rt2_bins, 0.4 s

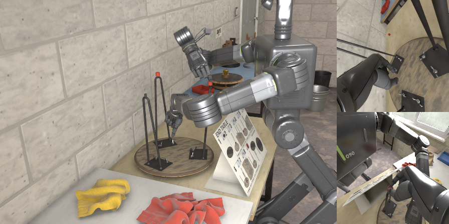R 274 -69 399, -41 -7 -91, -13 99 -2, 0, tips 16 35 123, 17 55 124, 7 45 63, -10 42 57, -22 42 51. L 440 -79 142, 27 -2 -96, 3 100 -1, 7, tips 15 -31 124, 15 -62 125, 6 -43 75, -10 -40 66, -21 -39 59. Base. Camera 381 1360 818, 5 -93 -37, -100 -4 -4

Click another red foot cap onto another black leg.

0 126 126 130 128 128 128 255 128 128 128 128 128 128 128 128 128 128 128 128 128 128 128 128 128 128 128 128 128 235 128 128 128 128 128 128 128 128 128 128 128 128 128 128 128 128 128 128
